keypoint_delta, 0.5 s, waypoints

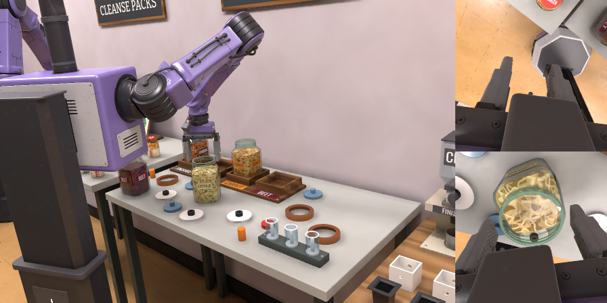R -125 444 1347, 0 100 -1, 97 0 -23, 94. L -634 331 1509, 0 100 0, 94 0 -34, 46. Base. Camera 593, -3 30 95, 100 9 0

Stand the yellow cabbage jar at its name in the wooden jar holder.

R501514500525499495474499506 L500500499 B500500500
